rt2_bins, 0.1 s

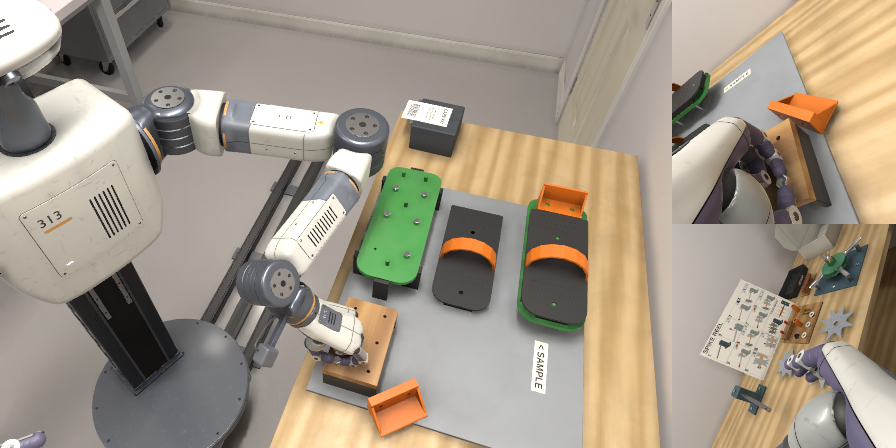R 484 -255 328, 64 74 -20, 69 -67 -29, 96, tips 15 -12 123, 21 106 124, 4 106 125, -13 107 122, -28 104 102. L 529 152 60, 0 0 -100, -85 -53 0, 2, tips 18 -34 106, 19 -58 107, 7 -43 73, -10 -40 64, -21 -39 58. Base. Camera 788 -139 880, -43 48 -76, 75 66 -1

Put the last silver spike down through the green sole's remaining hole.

0 128 128 128 128 128 128 0 128 128 128 128 128 128 128 128 128 128 128 128 128 128 128 128 128 131 128 128 128 255 128 128 128 128 128 128 128 128 127 128 128 127 128 128 128 128 128 128
